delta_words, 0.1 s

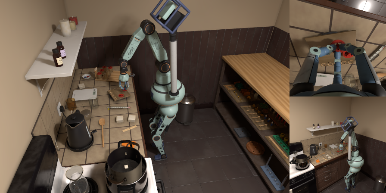R -197 1042 1622, -1 100 -1, -18 -1 -98, 9, tips 0 -12 146, 12 6 146, -10 5 146. Base. Camera 2034, -1 57 82, 100 2 0

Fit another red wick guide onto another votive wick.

R left 14 up 28 away 26 tipaway 0 close 9t500509496i486492492m514493492 B500500500
